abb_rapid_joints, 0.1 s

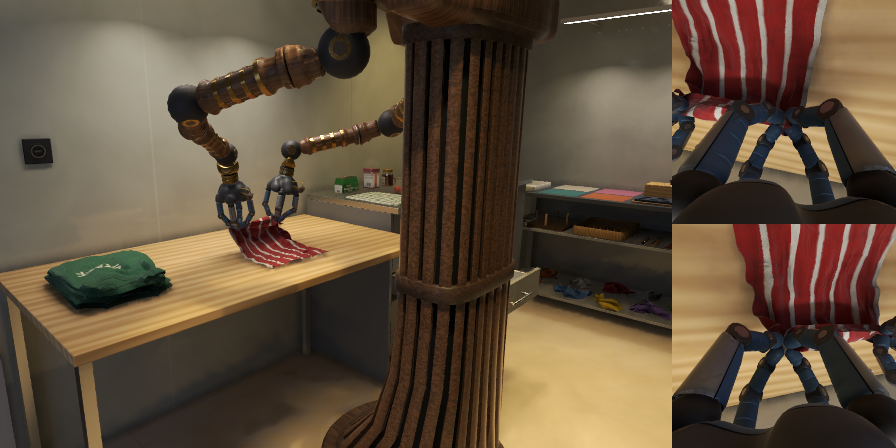R joints 32 67 -100 81 71 -64 7, 756 -70 912, 10 21 -97, 69 69 22, 8, tips 0 -14 173, 12 0 173, 0 14 173, -11 -1 171. L joints 35 76 -110 82 81 -56 6, 756 117 913, 10 -21 -97, -70 68 -22, 10, tips 0 16 174, 13 1 172, 1 -14 173, -13 1 173. Torso joints 494. Base. Camera -742 1118 1319, 68 -70 -22, -71 -70 0
T_ROB_R: MoveAbsJ [32.2,67.4,-99.6,80.8,71.4,-64.3,6.7], vmax, fine, tool0;
T_ROB_R: g_MoveTo 8.2;
T_ROB_R: Set_thumb [0.0,-14.1,173.3];
T_ROB_R: Set_index [12.1,-0.1,172.6];
T_ROB_R: Set_middle [0.4,13.8,172.8];
T_ROB_R: Set_ring [-11.0,-1.2,170.8];
T_ROB_L: MoveAbsJ [34.5,75.9,-110.1,82.2,80.8,-55.6,6.3], vmax, fine, tool0;
T_ROB_L: g_MoveTo 10.0;
T_ROB_L: Set_thumb [0.0,15.5,173.9];
T_ROB_L: Set_index [12.7,1.4,172.2];
T_ROB_L: Set_middle [0.5,-14.0,172.7];
T_ROB_L: Set_ring [-12.9,0.6,172.8];
Set_torso [494.4];
Set_base [0.0,0.0,0.0];

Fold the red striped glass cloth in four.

T_ROB_R: MoveAbsJ [30.4,66.6,-99.0,76.6,71.8,-63.1,4.2], vmax, fine, tool0;
T_ROB_R: g_MoveTo 0.0;
T_ROB_R: Set_thumb [0.0,5.9,159.2];
T_ROB_R: Set_index [-16.8,-0.1,149.5];
T_ROB_R: Set_middle [-0.3,-16.9,149.6];
T_ROB_R: Set_ring [16.0,0.1,150.5];
T_ROB_L: MoveAbsJ [32.7,74.7,-109.7,77.9,81.5,-54.9,3.8], vmax, fine, tool0;
T_ROB_L: g_MoveTo 0.0;
T_ROB_L: Set_thumb [0.0,-5.0,159.6];
T_ROB_L: Set_index [-16.1,-0.3,149.9];
T_ROB_L: Set_middle [0.0,16.1,150.1];
T_ROB_L: Set_ring [16.6,-0.2,149.6];
